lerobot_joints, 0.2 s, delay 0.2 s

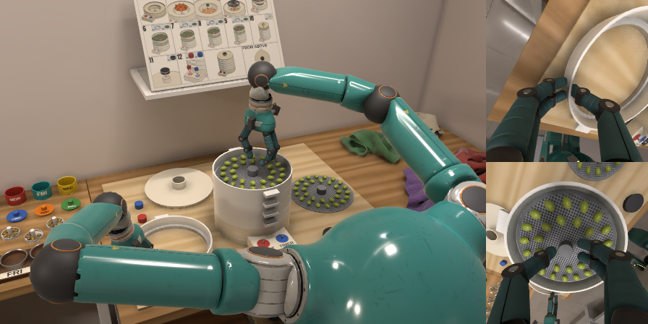R joints 128 31 -79 64 -71 96 31, 532 32 225, 1 1 -100, -86 -52 -2, 31, tips 0 -25 146, 12 23 147, -12 24 146. L joints 85 107 -81 114 -71 57 -36, 426 393 41, 15 -23 -96, 52 -81 28, 0, tips 0 10 145, 12 -7 147, -12 -6 146. Torso joints 437. Base. Camera -452 499 874, 78 -34 -52, -39 -92 1
{"right_j1.pos": 127.9, "right_j2.pos": 30.7, "right_j3.pos": -79.2, "right_j4.pos": 63.8, "right_j5.pos": -70.6, "right_j6.pos": 96.5, "right_j7.pos": 30.8, "right_grip.pos": 25, "right_thumb_x.pos": 0.0, "right_thumb_y.pos": -24.7, "right_thumb_z.pos": 145.6, "right_index_x.pos": 11.5, "right_index_y.pos": 23.2, "right_index_z.pos": 146.8, "right_middle_x.pos": -11.5, "right_middle_y.pos": 23.7, "right_middle_z.pos": 146.4, "left_j1.pos": 85.4, "left_j2.pos": 106.7, "left_j3.pos": -80.7, "left_j4.pos": 113.7, "left_j5.pos": -70.7, "left_j6.pos": 56.7, "left_j7.pos": -35.7, "left_grip.pos": 0, "left_thumb_x.pos": 0.0, "left_thumb_y.pos": 9.6, "left_thumb_z.pos": 145.2, "left_index_x.pos": 11.5, "left_index_y.pos": -7.1, "left_index_z.pos": 146.6, "left_middle_x.pos": -11.5, "left_middle_y.pos": -6.3, "left_middle_z.pos": 146.1, "t1.pos": 437.2, "forward.pos": 0.0, "left.pos": 0.0, "turn_left.pos": 0.0}

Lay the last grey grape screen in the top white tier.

{"right_j1.pos": 124.5, "right_j2.pos": 43.2, "right_j3.pos": -78.7, "right_j4.pos": 70.4, "right_j5.pos": -71.8, "right_j6.pos": 98.1, "right_j7.pos": 20.8, "right_grip.pos": 26, "right_thumb_x.pos": 0.0, "right_thumb_y.pos": -25.4, "right_thumb_z.pos": 145.6, "right_index_x.pos": 11.5, "right_index_y.pos": 24.6, "right_index_z.pos": 146.8, "right_middle_x.pos": -11.5, "right_middle_y.pos": 23.4, "right_middle_z.pos": 146.4, "left_j1.pos": 88.9, "left_j2.pos": 109.5, "left_j3.pos": -75.9, "left_j4.pos": 113.3, "left_j5.pos": -66.8, "left_j6.pos": 64.6, "left_j7.pos": -36.0, "left_grip.pos": 0, "left_thumb_x.pos": 0.0, "left_thumb_y.pos": -23.4, "left_thumb_z.pos": 122.2, "left_index_x.pos": 11.5, "left_index_y.pos": 20.4, "left_index_z.pos": 130.3, "left_middle_x.pos": -11.5, "left_middle_y.pos": 18.7, "left_middle_z.pos": 131.1, "t1.pos": 437.2, "forward.pos": 0.0, "left.pos": -0.1, "turn_left.pos": 0.0}
